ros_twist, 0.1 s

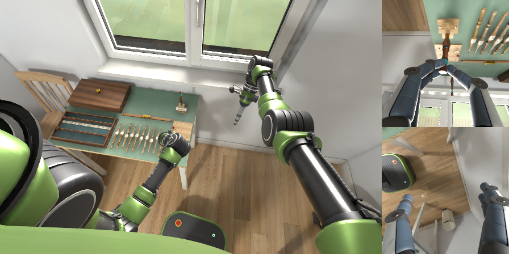R 680 -56 287, 9 1 -100, 99 -14 9, 126, tips 0 -75 146, 12 74 147, -12 74 147. L 482 226 183, 50 0 -87, -2 100 -1, 4, tips 0 10 145, 12 -9 146, -12 -14 147. Camera 99 20 1034, 48 15 -86, 29 -96 0

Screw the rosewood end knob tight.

right_twist: {linear: {x: 0.000, y: 0.000, z: 0.000}, angular: {x: 0.00, y: 0.00, z: 0.00}}
right_gripper: {position: 0.126}
right_thumb: {thumb_x: 0.000, thumb_y: 0.000, thumb_z: 0.000}
right_index: {index_x: 0.000, index_y: 0.000, index_z: 0.000}
right_middle: {middle_x: 0.000, middle_y: 0.000, middle_z: 0.000}
left_twist: {linear: {x: 0.002, y: -0.010, z: 0.000}, angular: {x: 0.00, y: 0.00, z: 0.00}}
left_gripper: {position: 0.000}
left_thumb: {thumb_x: 0.000, thumb_y: -0.031, thumb_z: -0.020}
left_index: {index_x: 0.000, index_y: 0.020, index_z: -0.010}
left_middle: {middle_x: 0.000, middle_y: 0.021, middle_z: -0.011}
